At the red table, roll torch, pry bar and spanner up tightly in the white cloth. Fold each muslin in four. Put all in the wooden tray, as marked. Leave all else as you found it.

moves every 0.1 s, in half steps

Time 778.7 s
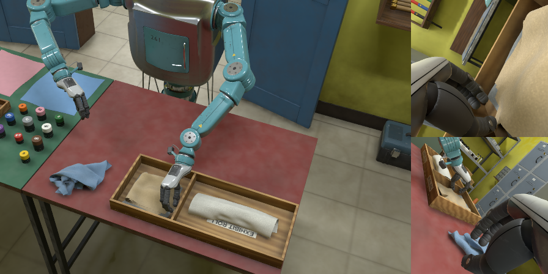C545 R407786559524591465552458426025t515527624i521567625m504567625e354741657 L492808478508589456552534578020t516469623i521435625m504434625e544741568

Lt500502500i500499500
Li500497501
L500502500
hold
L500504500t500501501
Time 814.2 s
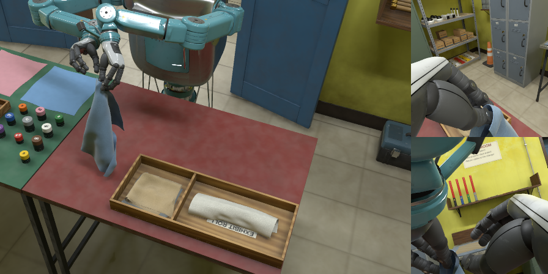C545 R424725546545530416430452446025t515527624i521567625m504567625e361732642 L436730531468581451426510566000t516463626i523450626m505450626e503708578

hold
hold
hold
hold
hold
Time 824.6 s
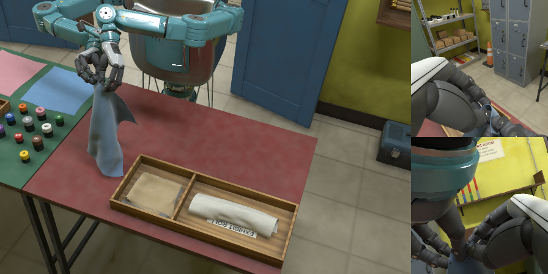C545 R429728538546529416431452446000t516543622i521555625m504555624e367735634 L436730531468581451426510566005t515463625i521443625m504443625e503706579

hold
L502500499t500503500i500498500m500498500
hold
Rm500497499
hold
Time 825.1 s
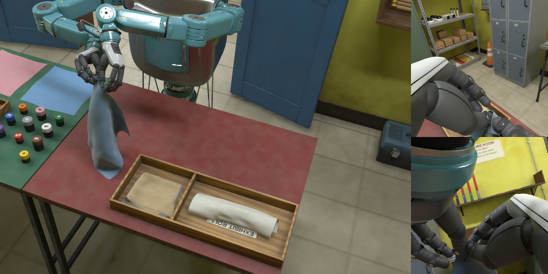C545 R429728538546529416431452446000t516543622i521555625m504554624e367735634 L436730531468581451426510566009t515465625i521441626m504441625e504706579

L500498500t500503500i500498500m500498500
L501496502
L504492505t500505500i500497500m500497500e504488502
L505488506t500505500e507484502
L506484508t500506500i500497500m500497500e505484503
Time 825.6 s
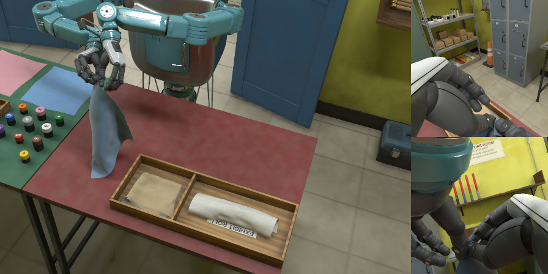C545 R429728538546529416431452446000t516543622i521555625m504554624e367735634 L437728531468581451426510566016t515469624i521438626m504438625e504704579

L508482509t500503500e507486502
L512482511i500497500m500497500e511484501
L514480511e513478503
L516478510t500501500i500498500m500498500e518476503
L518476509e518470506
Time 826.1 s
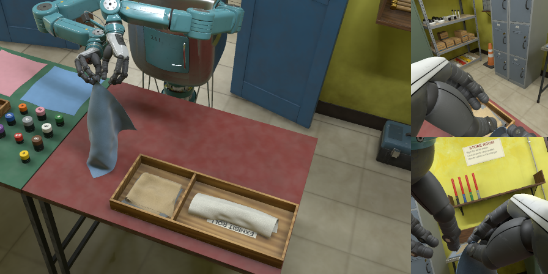C545 R429728538546529416431452446000t516543622i521555625m504554624e367735634 L440723534468581451426510566023t515472624i521434626m504434625e508699580

L518478509i500498500m500498500e516470507
L515482509e516474507
L511490504e509482505
hold
L501498502
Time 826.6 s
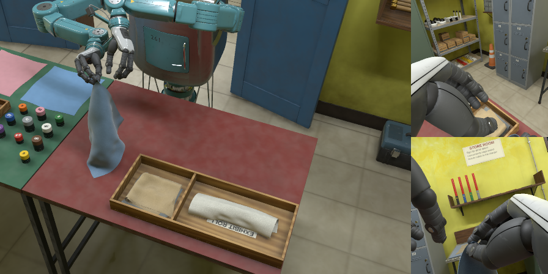C545 R429728538546529416431452446000t516543622i521555625m504554624e367735634 L443719536468581451426510566025t515473624i521433626m504432625e511694581

hold
hold
hold
hold
R499492498504502499500 L515504503498502504500t500501500
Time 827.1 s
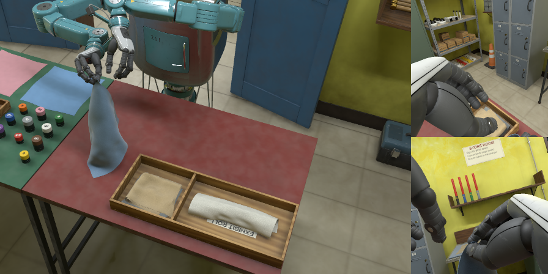C545 R429728538546529416431452446000t516543622i521555625m504554624e367735634 L443719536468581451426510566025t515473624i521433626m504432625e511693581

R499484498510502500500 L533508506496506508500t500502500i500499500m500499500
R500478497517504499500 L552512510493510511500
R499474496523504500500e507452492 L557514513491512515500i500499500m500499500
R498470494524504498500e509444492 L561516515490514516500i500499500m500499500
R499470496526504497500 L564516515490514516500t501502500i500499500m500499500
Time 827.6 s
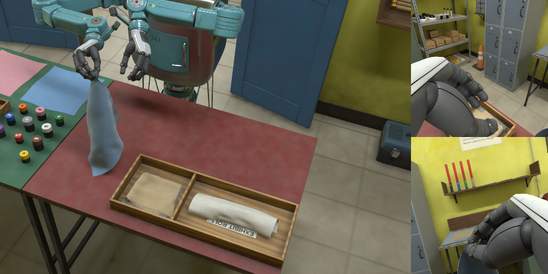C545 R428723537544542420429462441000t516543622i521555625m504554624e368725633 L455722539455573449431507572028t515475624i521431626m504431625e531695575

R499468496527506499500i499491497 L562520517490514516500i500499500m500499500
R499468496526506500500 L559526516493514516500e590524494
R501464494526502500500 L548536515491512518500e579530496
R501462494527500501500 L537546517489510519500e560538495
R502460493528498503500 L527558517491510520500e547544495
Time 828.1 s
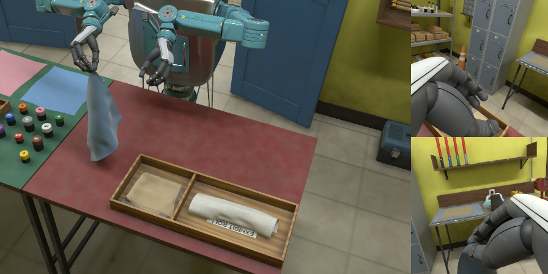C545 R428715536542560431427477436000t516543622i521555625m504554624e373712630 L469729543438560449439504579031t515476624i521430626m504430625e553703573

R505460493528498503500 L521562516491510520500e543552493
R507460492525498503500 L518564516489510522500e537570491
R505460493525498503500 L517566517489508522500e537594488
R505460493528498503500 L515564516489508522500e535600495
R505464493525498503500 L515560516491508520500e539600504
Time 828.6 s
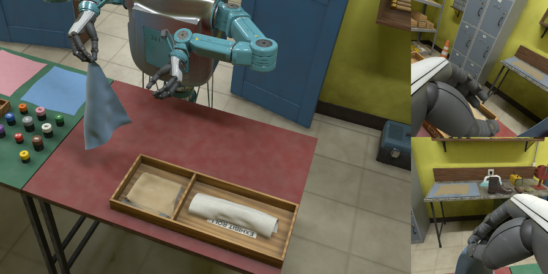C545 R429705535541576449428492431000t516543622i521555625m504554624e383701627 L473745548424541450446501584031t515477624i521430626m504430625e563723571

R505468493520498502500t500510497 L514552514491508518500e536586512
R503474495514498502500 L510540510493506513500e527568514
R502486499508498501500 L505524506e515538509
Rt501511496m500497499
Ri500490496
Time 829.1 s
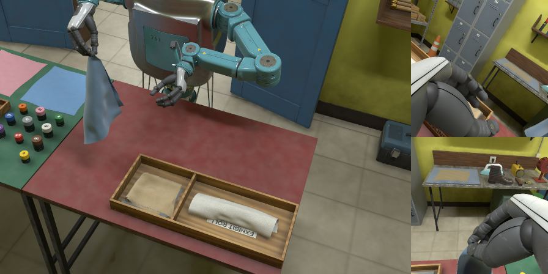C545 R430700534541582459430500429000t516544623i521555625m504554624e390696625 L475754550418531452449500586031t515477624i521430626m504430625e568737573

R500500500
Ri499490496
hold
hold
hold
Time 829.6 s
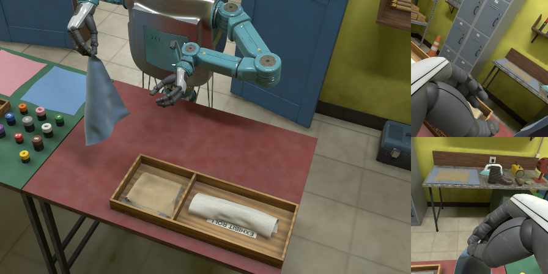C545 R430700534541582459430500429000t516544623i521554625m504554625e390696625 L475754550418531452449500586031t515477624i521430626m504430625e568737573

hold
hold
hold
hold
hold
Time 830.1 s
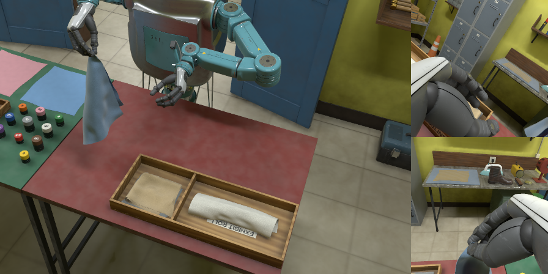C545 R430700534541582459430500429000t516544623i521554625m504554625e390696625 L475754550418531452449500586031t515477624i521430626m504430625e568737573

hold
hold
hold
hold
hold
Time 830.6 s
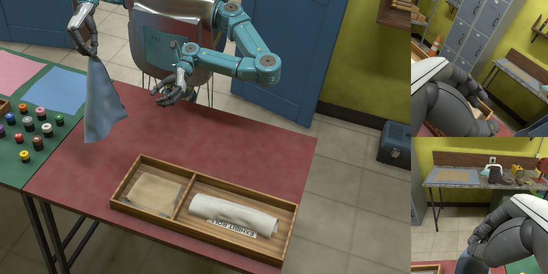C545 R430700534541582459430500429000t516544623i521554625m504554625e390696625 L475754550418531452449500586031t515477624i521430626m504430625e568737573

hold
hold
hold
hold
hold
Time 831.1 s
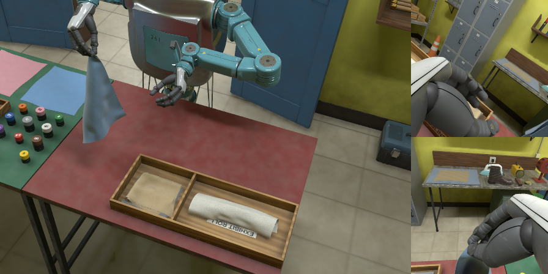C545 R430700534541582459430500429000t516544623i521554625m504554625e390696625 L475754550418531452449500586031t515477624i521430626m504430625e568737573

hold
hold
hold
hold
hold
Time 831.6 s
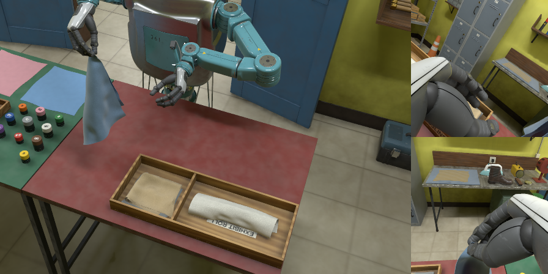C545 R430700534541582459430500429000t516544623i521554625m504554625e390696625 L475754550418531452449500586031t515477624i521430626m504430625e568737573

hold
hold
hold
hold
hold
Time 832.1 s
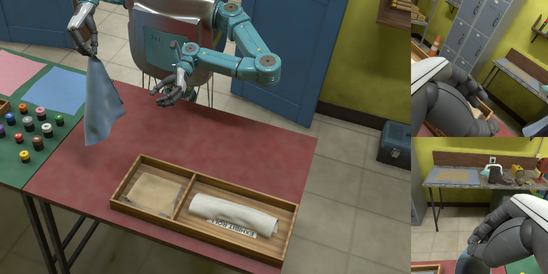C545 R430700534541582459430500429000t516544623i521554625m504554625e390696625 L475754550418531452449500586031t515477624i521430626m504430625e568737573

hold
hold
hold
hold
hold
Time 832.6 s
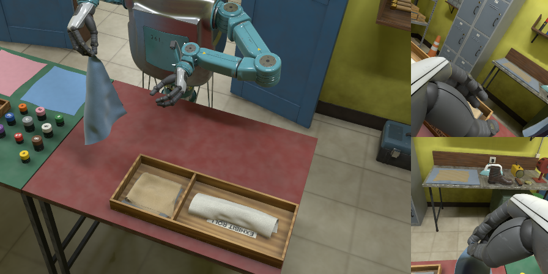C545 R430700534541582459430500429000t516544623i521554625m504554625e390696625 L475754550418531452449500586031t515477624i521430626m504430625e568737573

hold
hold
hold
hold
hold
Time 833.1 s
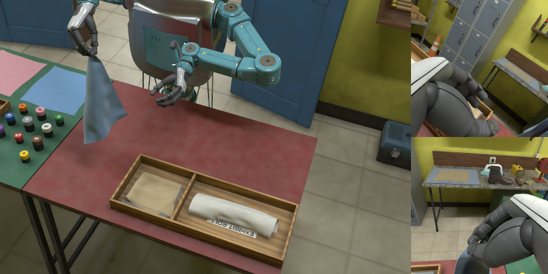C545 R430700534541582459430500429000t516544623i521554625m504554625e390696625 L475754550418531452449500586031t515477624i521430626m504430625e568737573

hold
hold
hold
hold
hold
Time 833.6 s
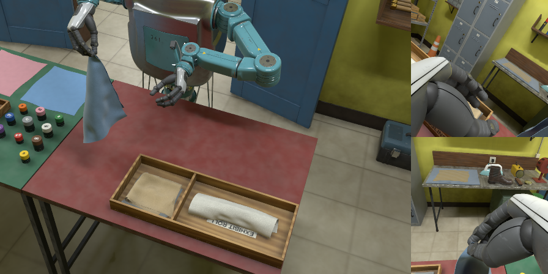C545 R430700534541582459430500429000t516544623i521554625m504554625e390696625 L475754550418531452449500586031t515477624i521430626m504430625e568737573

hold
hold
hold
hold
hold
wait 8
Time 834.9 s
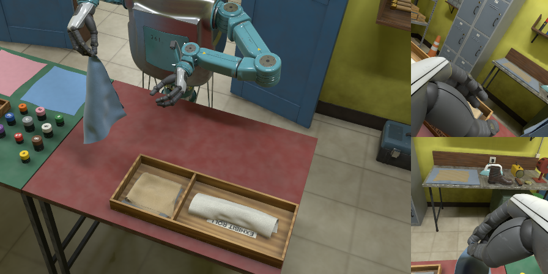C545 R430700534541582459430500429000t516544623i521554625m504554625e390696625 L475754550418531452449500586031t515477624i521430626m504430625e568737573

hold
hold
hold
hold
hold
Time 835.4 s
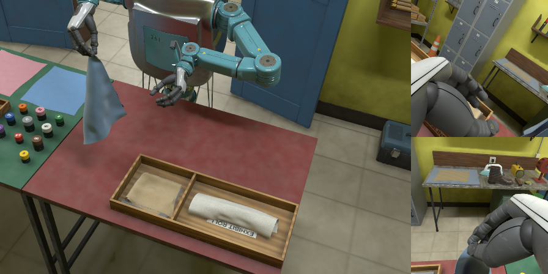C545 R430700534541582459430500429000t516544623i521554625m504554625e390696625 L475754550418531452449500586031t515477624i521430626m504430625e568737573

hold
hold
hold
hold
hold
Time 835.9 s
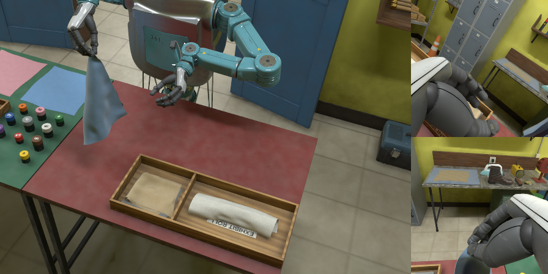C545 R430700534541582459430500429000t516544623i521554625m504554625e390696625 L475754550418531452449500586031t515477624i521430626m504430625e568737573

hold
hold
hold
hold
hold
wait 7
